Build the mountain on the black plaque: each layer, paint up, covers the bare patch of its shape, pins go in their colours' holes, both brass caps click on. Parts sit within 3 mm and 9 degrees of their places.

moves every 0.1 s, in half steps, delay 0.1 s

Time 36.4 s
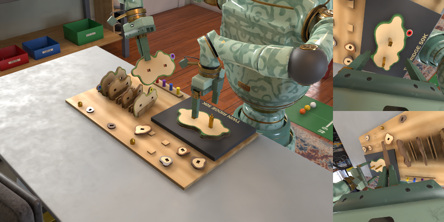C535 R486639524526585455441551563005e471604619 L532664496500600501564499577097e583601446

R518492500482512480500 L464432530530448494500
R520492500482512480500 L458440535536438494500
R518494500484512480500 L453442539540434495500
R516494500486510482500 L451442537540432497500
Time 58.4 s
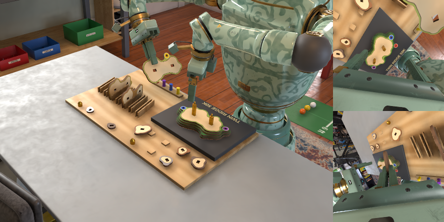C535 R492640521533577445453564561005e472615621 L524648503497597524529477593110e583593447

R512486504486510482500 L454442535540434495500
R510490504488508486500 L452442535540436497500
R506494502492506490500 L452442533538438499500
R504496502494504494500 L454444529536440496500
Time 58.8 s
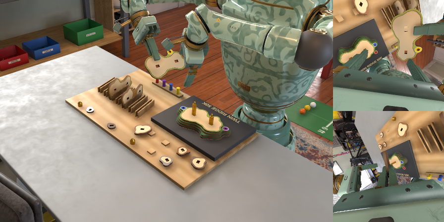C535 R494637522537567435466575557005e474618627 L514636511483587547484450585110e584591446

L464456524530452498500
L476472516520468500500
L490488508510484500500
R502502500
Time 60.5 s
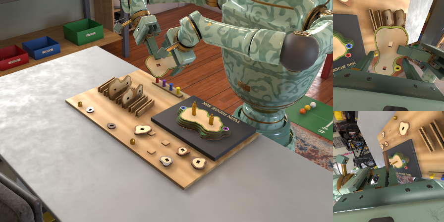C535 R494637522538565434468576556005e474619629 L502639523468577555459436565079e577595450

L502500502500500500460
L502500500500500500460
L500500500500498502460
L500502500500498502460
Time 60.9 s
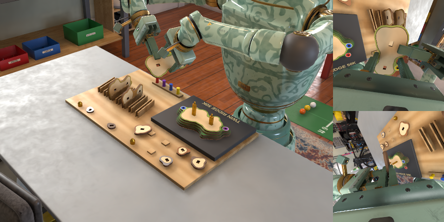C535 R494637522537565434468576556005e474619629 L502639523468577555459437565053e577595450

L500502500500500500460
L500500500500500500460
hold
hold
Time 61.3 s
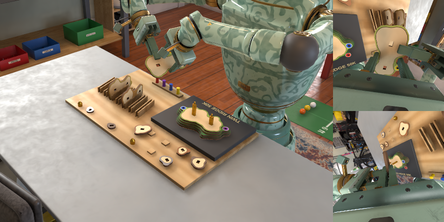C535 R494637522538565434468576556005e474619629 L502639523468577555459437565053e577594450

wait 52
R502502500500500500517
Re498490500
hold
hold
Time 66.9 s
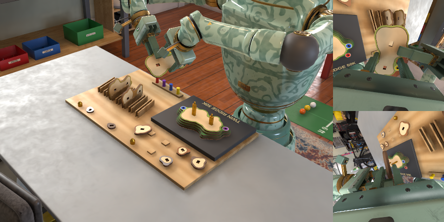C535 R494637522538565434468576556022e474618629 L502639523467577555459436565053e577594450

R498496508 L502504498
R490482520 L506510494
R478472536502498502500 L514516486496506500500
R461472551506494508500 L524522476490518500500
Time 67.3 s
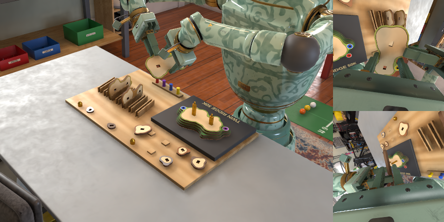C535 R493634525538565434468576556022e474617631 L502640522468577555459437565053e578595450

R447492557514490520500 L536528466482536502500e514498490
R437532549526482532500 L547530461472552502500e506492496
R429566537535474542500 L553528459466562502500
R426582533539470547500 L555528457462566501500
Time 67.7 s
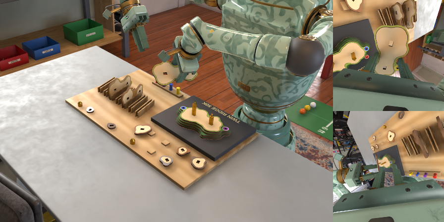C535 R479638536529582450446557562022e474611633 L512646514485587548486450586053e580596448

R424584533539470549500 L555528455462568501500
R424584533539472551500 L555526455462570499500
R426582529537474549500 L553526455462570499500
R436582525531476542500 L553526453462568501500
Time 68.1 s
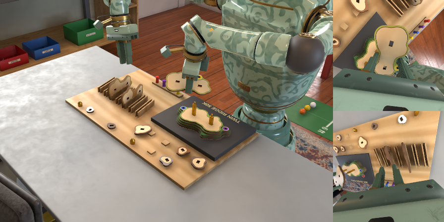C535 R465653542509596475423523559022e473609627 L522650505501596529526472592053e580595448

R454572519524482530500 L549528455464564502500
R476556510514490518500 L541532461468556502500
R492536504 L530536472476542500500
R500518502 L516536484486522500500
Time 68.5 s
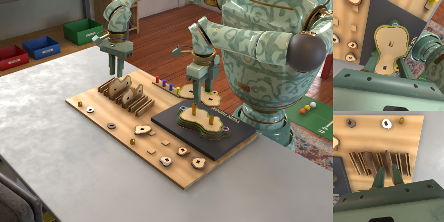C535 R457666545494599489415500552022e471610622 L531656497507600504564493577053e581594448

L506528494494508500500
hold
hold
R500502500
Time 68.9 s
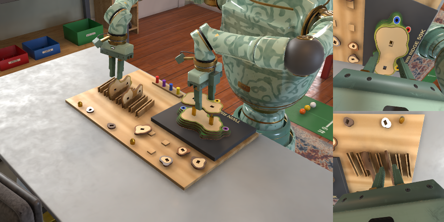C535 R457667546493599489415500552022e472611622 L532661495508600499569495573053e580596448

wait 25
R502510500 L502512502
R500520500 L502520502
R500534500 L502520502
R500540498 L500514500
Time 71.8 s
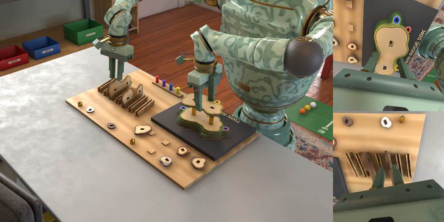C535 R456669545493599489415500552022e472612622 L532663495508600499568495573053e580598448

R500536498 L502508500
R500526500 L502506500
R500514500 L504504500
R502506502500500500478 L504504500
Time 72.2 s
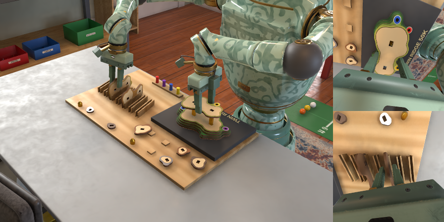C535 R456676545493599489415500552022e472615621 L532665495508600499568495573053e580599448

L504502498
L504504500
hold
L500506502
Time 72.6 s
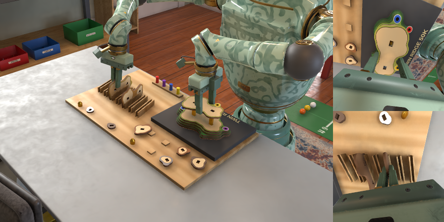C535 R456676545493599489415500552005e472615622 L533665495508600499568496573053e580599447

hold
hold
hold
hold
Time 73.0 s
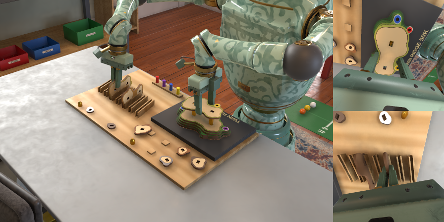C535 R456676545493599490415500552005e472615622 L532665495508600499568496573053e580599448

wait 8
R500492500 L500508500504502504500
R500480500 L500514500508502508500
R500460500 L502514500
R500446500 L502510500
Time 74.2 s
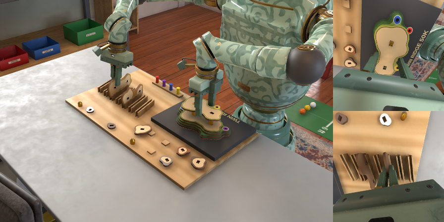C535 R456673545493599490415500552005e472614622 L532667495505600502569495572053e582601446

R500440500 L500508502
R502442500
R502454500 L502504502502498500500
R502470502 L502504502502496500500
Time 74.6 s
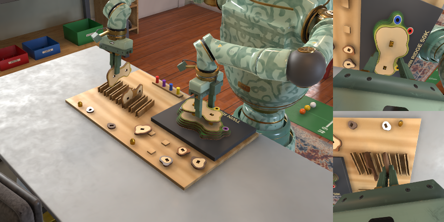C535 R456661545493599489415500552005e471609622 L532668495504600502569495572053e582603446

L502506500500498500500
R500498500 L502508500
L502506500500502500500
hold
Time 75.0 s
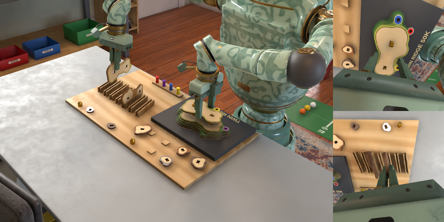C535 R456658545493599490415500552005e471607622 L533669495504600502568495573053e582603446

hold
L500502502
hold
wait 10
R506498498498502498500 L502510500496500504500
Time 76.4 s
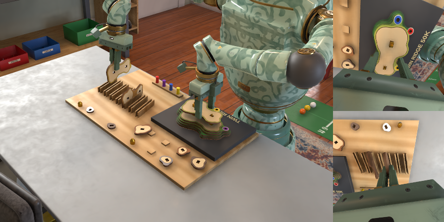C535 R456658545493599490415500552005e471607622 L532669495504600502568495573053e582603446

R512496494496502496500 L502518500492500508500
R522492490492504492500e502492506 L502520500
R530488486488508486500 L502520500
R538484481484512480500 L502520500
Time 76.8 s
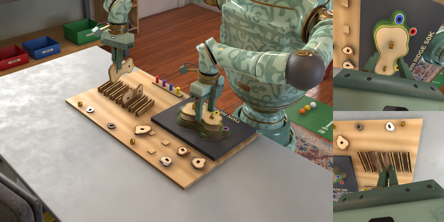C535 R459656543497599486416506554005e471607622 L533672495501600499569500573053e582604446

R546482475482514478500 L502520500500500500513
R550480473480514476500 L502514502
R552478471480514476500 L502502502
R552476471480516474500 L500480500
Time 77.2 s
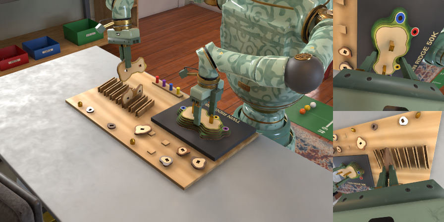C535 R469652538511595472424526560005e472609624 L533675495501600499569500573066e582607446

R552476471480514474500 L498456500
R550476473480514474500 L496430506504492500500
R550476473480514476500 L490412512512482498540
R550476473480516476500 L476416524524462498540
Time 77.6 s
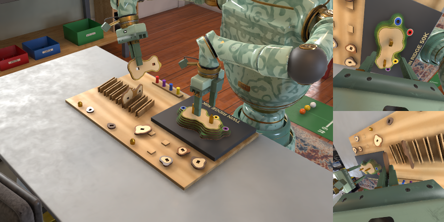C535 R481646531526586456440550563005e473614626 L532661496501600503564497577066e583597446

R550476471478516474500 L464428536534442496540
R548476473478514474500 L457436543542432495515
R544476475480514476500 L451436545544428495500
R540478477484512480500 L451436543544428497500
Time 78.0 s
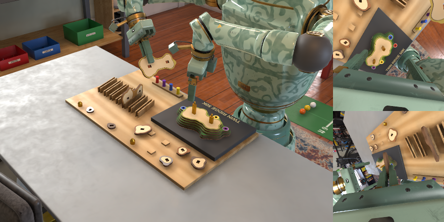C535 R489641526534575443455566560005e474618627 L524648503497596526530476592110e583593446

R534482480486510484500 L449434541544428497500
R524490486490506488500 L449434539544428497500
R514494492494504492500 L449436537542432497500
L462450531534446498500
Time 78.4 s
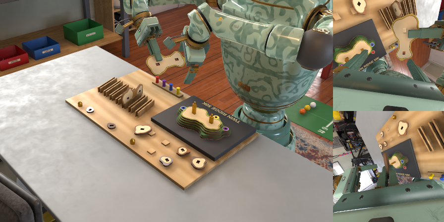C535 R496638522537566434467575557005e474621628 L513634512479584549481447583110e585591446

L474466522524462498500
L486484512512480500500
hold
hold
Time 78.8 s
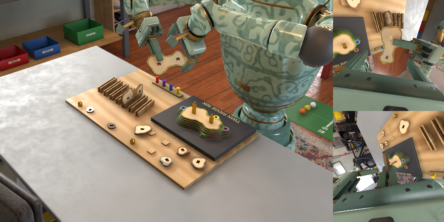C535 R496638522538565434468576556005e475622628 L508627516468577555462436567110e586589446

L502502500500500500500
hold
L500504502500500500460
L496516510500500500460
L490532522500500500465
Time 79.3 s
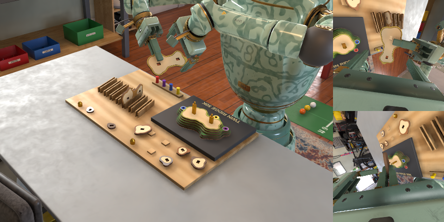C535 R496638522538565434468576556005e475621628 L508627516468577555462436567092e586589446

L484546534
L481552538502498500500
L486542530
L494526518500500500500
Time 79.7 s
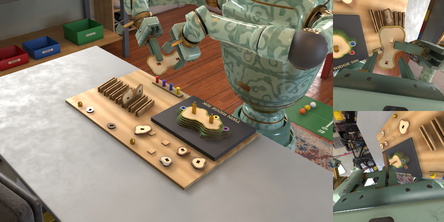C535 R496638522538565434468576557005e475621628 L505635522468577555461436567057e580593448

L498510508
hold
hold
L502502500500500500460
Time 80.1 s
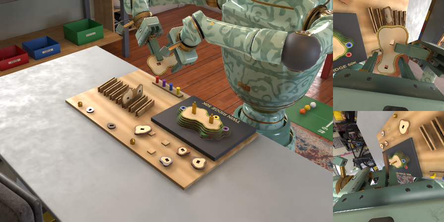C535 R496638522538565434468576556005e474621628 L503639524468577555461436567057e578594450

L502502500500500500460
L502502500500500500460
L500502500500500500490
L500502500500498500490
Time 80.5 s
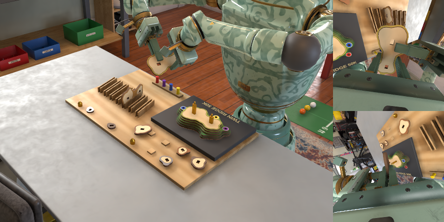C535 R496638522538565434468576556005e474622628 L503639524468577555462436567039e578594450

L502502500500498500490
hold
hold
L500502500
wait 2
R502502500498500500517
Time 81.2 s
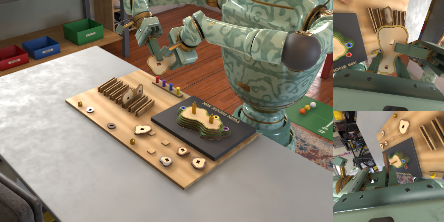C535 R496638522538565434468576556005e474622628 L503639524468577555462436567039e578594450

hold
hold
R500500502
R496494508 L504504498
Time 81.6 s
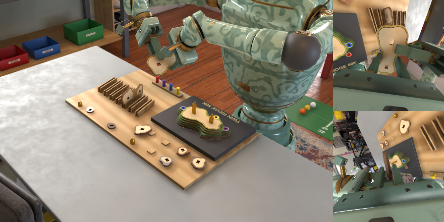C535 R496638522538564434468576556022e475622628 L503639524467577555461436566039e578594450

R490482522 L506508494
R478472536504498504500 L514516484496508500500
R465472548508494510500 L524524474490522502500
R457496541518488520500 L536528464480538502500
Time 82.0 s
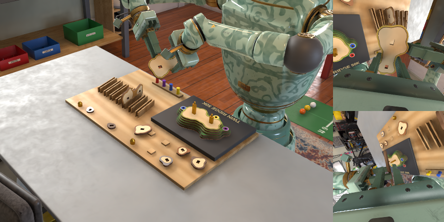C535 R493633527537566435466575557022e475619631 L505641521470578555464437569039e579595449

R454538523528480532500 L545530457470552502500
R452570507535474542500 L551530455464562502500
R448582503537472549500 L553528451464568502500
R448584503537470551500 L553526451462570501500
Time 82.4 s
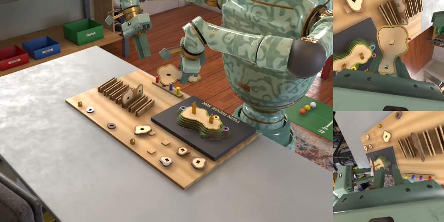C535 R482642532527585455441551562022e473614628 L515647512488588545496454589039e581597447

R448582501539470551500 L551526451462568501500
R450582501537474547500 L549526449462568501500
R456580499529478540500 L549526447462568501500
R470570500522484528500 L545528453464564502500
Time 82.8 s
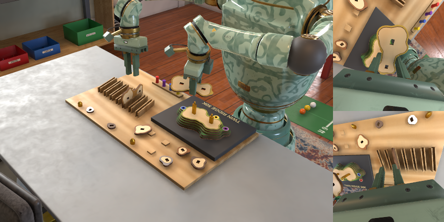C535 R472658532503598483418512556022e471610615 L525652502504597522542478588039e581595447

R486554500512492516500 L539534459468556502500
R496534500 L526536470476540502500
R500516500 L514534484488522500500
L506526496496508500500
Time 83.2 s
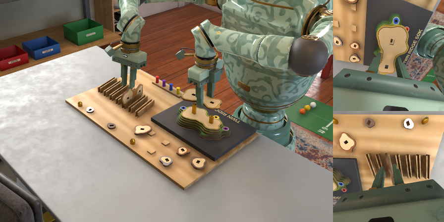C535 R468668532494599490415500552022e470612610 L532658494507600500570495571039e582596447

L502514500
hold
hold
R502510502 L500512500
R502522502 L500520500
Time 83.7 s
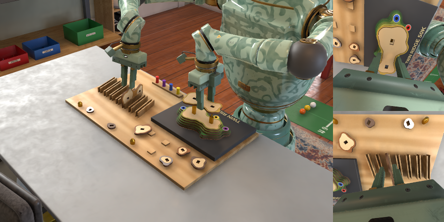C535 R469668532493599490415500552022e470612610 L532661494507600500571495570039e582598447

R502538502 L502520502
R502546502 L502512502
R502540502 L502508500
R502528502 L502506500
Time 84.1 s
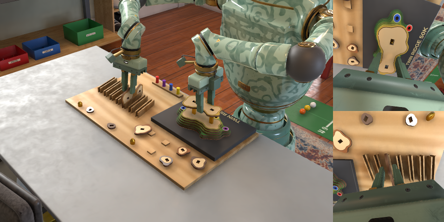C535 R469675532493599490415500552022e471615610 L532664494507600500571495570039e581600447

R502516502 L504504500
R502506502500498502478 L506504500
hold
R500500500500500500500 L504504500
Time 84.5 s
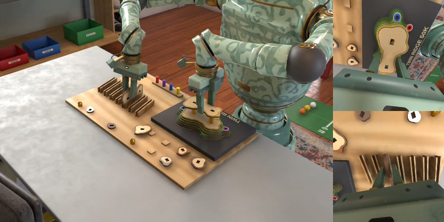C535 R469678533493599490415499552005e471617610 L533665494507600500571495570039e582600446

L502504500
L500506500
hold
hold
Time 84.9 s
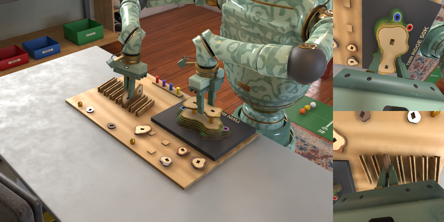C535 R469678533493599490415499552005e471617610 L533665494507600500571495570039e582601446

L500502502
hold
hold
R500494500 L500508500504502504500
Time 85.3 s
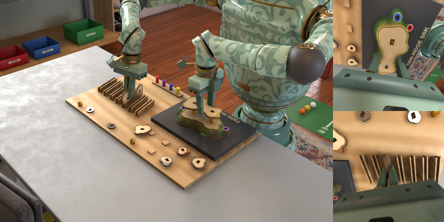C535 R469678533493599490415499552005e471617610 L533665494507600500571495570039e582601446

R500482500 L502514500506502506500
R502466500 L502514500504502504500
R502452500 L500510500502502502500
R500444502 L500508502
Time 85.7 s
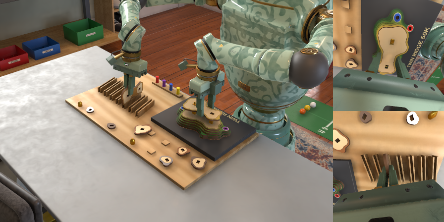C535 R469674532493599490415499552005e471615610 L533667493505600502572495569039e584603445

R500446502 L502506502500498500500
R500460500 L502504502500496500500
R502474500 L502504502
R502488500 L502506500
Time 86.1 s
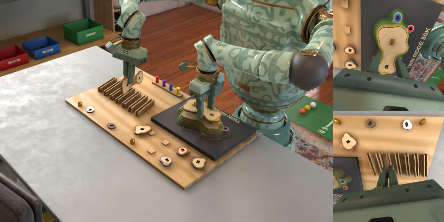C535 R469663533493599490415499552005e470609610 L533668494504600502571495570039e584604445

L502508500
hold
hold
hold
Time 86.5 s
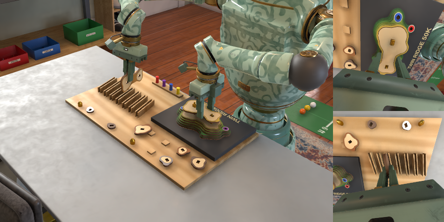C535 R469662533493599490415499552005e470609610 L533669494504600502572495570039e584604445

R504498500498502498500 L502510500496502504500
R508496498496504496500 L502518500494502508500
R514492496492506492500e500492510 L500518502
R520488492488508486500 L502516502
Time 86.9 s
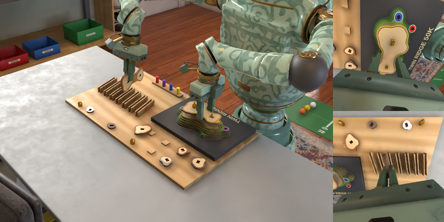C535 R470661532494599489415501553005e470609611 L533671493501600500572499569039e584605445

R528480490484510480500 L502514502
R534476488482512478500 L502512500500500500513
R536474486480514476500 L502508500
R536474484480516474500 L500502500
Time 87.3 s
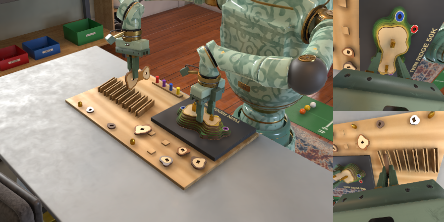C535 R475657530506597478420517558005e470610614 L533673493501600499572500569052e584607445

R536474486480516474500 L500482502
R536474486480514476500 L500458502500498500500
R536474486480514476500 L494432506504490500500
R536472486480514474500 L486418514512478498540
